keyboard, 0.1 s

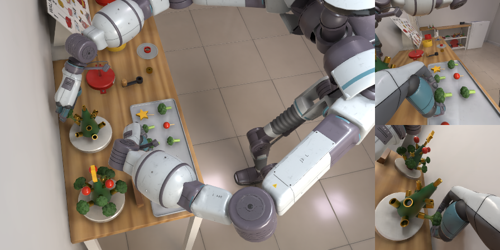R -350 1174 769, -23 97 -4, -29 -11 -95, 23, tips 21 29 153, 22 88 155, 9 56 79. L -55 1243 690, 40 90 17, 39 0 -92, 31, tips 21 -23 154, 22 -93 155, 8 -55 92. Base. Camera 1279, 7 85 53, 100 -8 0

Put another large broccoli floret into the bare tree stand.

R> d1 f1 s1 x15 L> f1 x6 thumb 0 -1 0 index 1 1 0
